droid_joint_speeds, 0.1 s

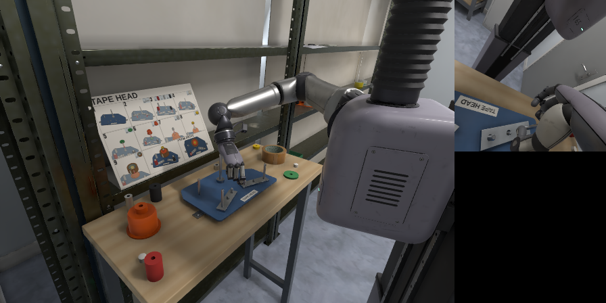R joints 103 65 65 113 -53 -78 -96, 352 -160 990, 0 -2 -100, -69 72 -2, 24, tips 14 14 91, 14 64 91, 6 36 62, -9 34 55. Torso joints 844. Base. Camera 148 439 1370, 33 -85 -41, -93 -37 2

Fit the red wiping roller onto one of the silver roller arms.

[-0.28, -0.60, 0.28, -0.16, -0.03, 0.41, 0.55, 0.69, 0.000, 0.000, 0.000, 0.000, 0.000, 0.000, 0.000, 0.000, 0.000, 0.000, 0.000, 0.000, 0.019, 0.000, 0.000, 0.00]
